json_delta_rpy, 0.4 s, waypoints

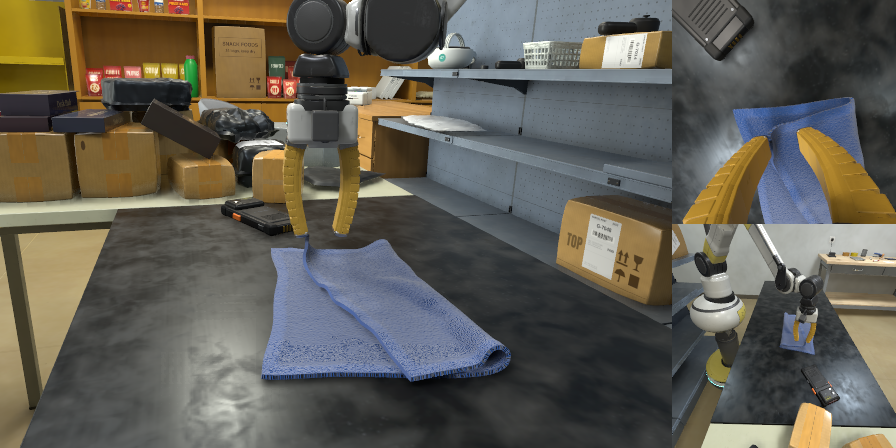R 528 -313 45, 0 1 -100, -99 16 0, 34. Camera 702 319 248, -28 -92 -28, -96 29 2

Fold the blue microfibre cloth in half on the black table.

{"arm": {"position": {"x": -1.6, "y": 66.6, "z": 24.5}, "rotation": {"roll": 0.0, "pitch": 0.0, "yaw": -0.4}}}
